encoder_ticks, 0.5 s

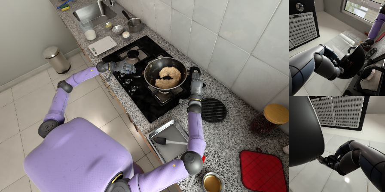R joints 116 40 -117 71 114 40 -10, 805 -248 153, 91 34 -22, 20 9 98, 7, tips 17 29 105, 26 51 106, 7 51 106. L joints 97 44 -70 90 -43 22 120, 661 96 155, 49 -67 -57, -14 58 -80, 8, tips 19 -26 105, 26 -49 106, 7 -49 106. Torso joints 197. Camera 201 -420 891, 39 39 -83, 57 -81 -12
3363,2502,718,2857,3344,2502,1936,7,17,29,105,26,51,106,7,51,106,3152,2549,1257,3074,1559,2297,3411,8,19,-26,105,26,-49,106,7,-49,106,197

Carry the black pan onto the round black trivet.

3390,2575,686,2878,3304,2501,1984,0,21,61,87,26,29,92,7,39,100,3166,2464,1245,3037,1518,2287,3441,0,18,-59,89,26,-24,89,7,-38,101,198
